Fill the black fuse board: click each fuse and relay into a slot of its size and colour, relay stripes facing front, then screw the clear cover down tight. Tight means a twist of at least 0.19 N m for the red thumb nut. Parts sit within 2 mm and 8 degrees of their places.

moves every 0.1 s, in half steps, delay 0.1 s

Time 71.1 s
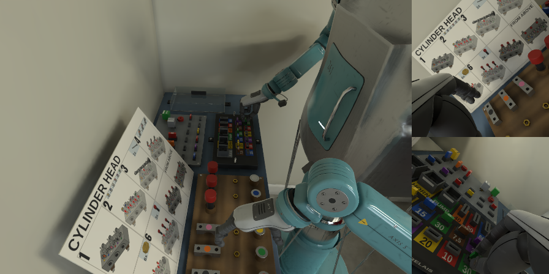C540 R544656461490600502402490518000t513541623i518554626m507546562e626581496 L525627316503600500600497492096t515512623i521394624m504394625e609601281

Rt503509497i500487495m500499501
Rt503508498i500488496
R502504499
R500502500t503508498i502489496
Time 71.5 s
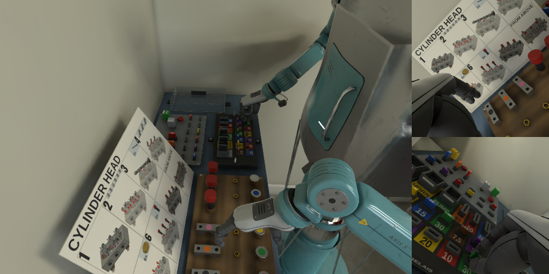C540 R544656461490600502402490518000t513540623i516555626m507545563e626580496 L525627316503600500600497492096t515512623i521394624m504394625e609601281

R500498500
R502492499i501490496
hold
hold
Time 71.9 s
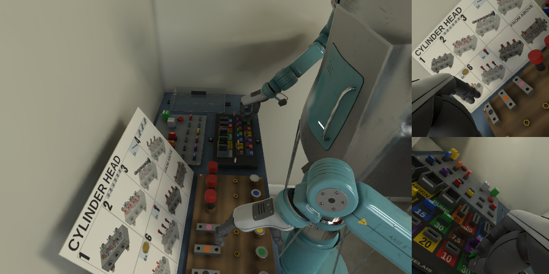C540 R544655461491600501402491518000t513539624i516554626m507545563e626580496 L525627316503600500600497492096t515512623i521394624m504394625e609601282

hold
Rt503508497
Rt502506498i501493498
R500500500t501502499i501498499
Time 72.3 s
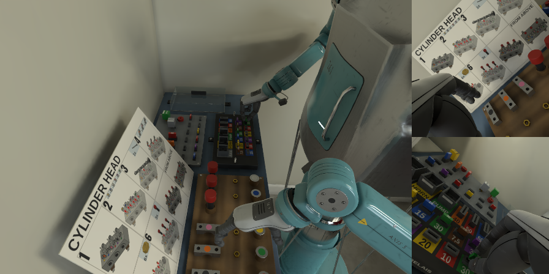C540 R544654461491600501402491518000t513539624i516554626m507545563e626580497 L525627316503600500600497492096t515512623i521394624m504394625e609601282

Rt500499500i500501500
Rt500499500i500501500
Rt500498500i499502500
Rt500498500i499502500
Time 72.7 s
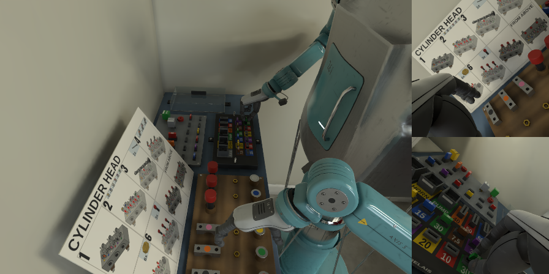C540 R544654461491600501402491518000t513538624i516556626m507545563e626580497 L525627316503600500600497492096t515512623i521394624m504394625e609601282

Rt500496500i499504499
Ri500504499m500500502
Rt501498501
Rt502499500i500502500m500499507
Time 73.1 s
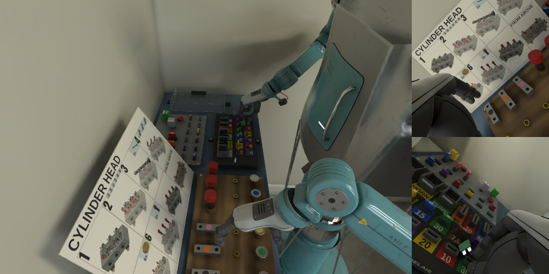C540 R544654461491600501402491518003t513534624i516560625m507545564e626580497 L525627316503600500600497492096t515512623i521394624m504394625e609601282

Rt502499500m500499504
Rm500497505
Rm500499504
R500498500
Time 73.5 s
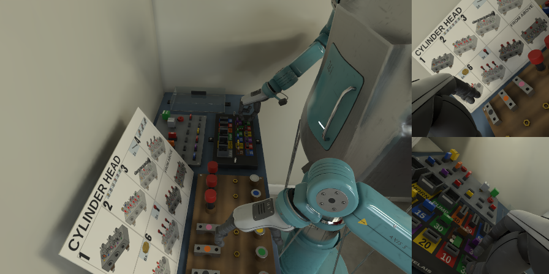C540 R544654461491600501402491518003t515533624i516561625m507542570e626580497 L525627316503600500600497492096t515512623i521394624m504394625e609601282

R500496500
R497496499m499501502
R497496499
hold
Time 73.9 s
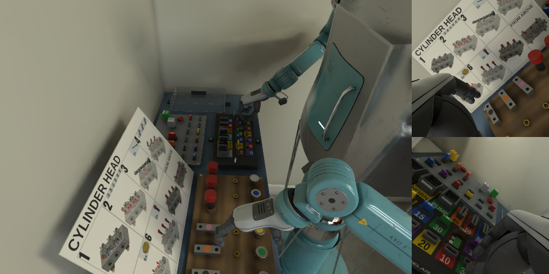C540 R543654460491600501402491518004t515533624i516561625m506543573e626580497 L525627316503600500600497492096t515512623i521394624m504394625e609601282

Rm500501501
hold
Rm500500501
R500498500t500495500i499504500
R500490500t500492500i499508500
R500480500
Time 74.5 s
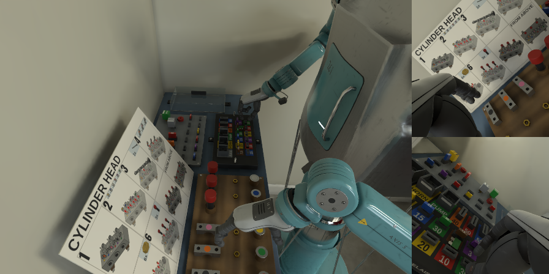C540 R543653461491600501402491518009t515530624i515564625m506543574e626579497 L525627316503600500600497492096t515512623i521394624m504394625e609601282

R495470496501496497500e481478522
R490464492500492493500
R487470492498488489500
R489480491498488489500
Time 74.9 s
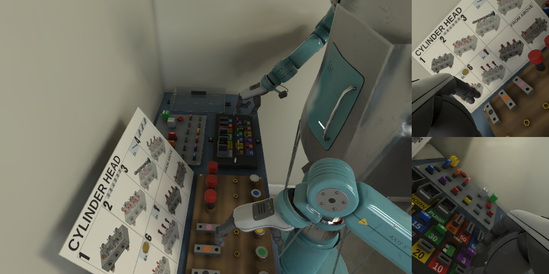C540 R542646459495600501401495513015t515525624i515569625m506543575e620574502 L525627316503600500600497492096t515512623i521394624m504394625e609601282

R490488492499490491500
R493494493500494493500
R495496496501496497500
hold
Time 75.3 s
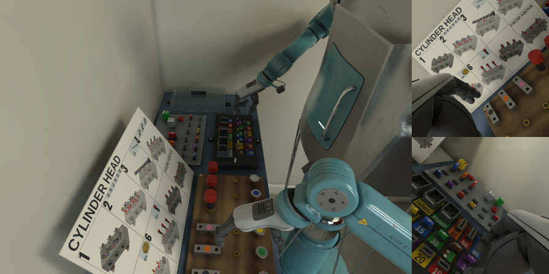C540 R541644458500600500400500508016t515525624i515569625m506543575e616573504 L525627316503600500600497492096t515512623i521394624m504394625e609601282

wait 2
Rt500498501i500502501
Rt500491502i499511502
Rt500478502i499524501
Rt500469499i500531498
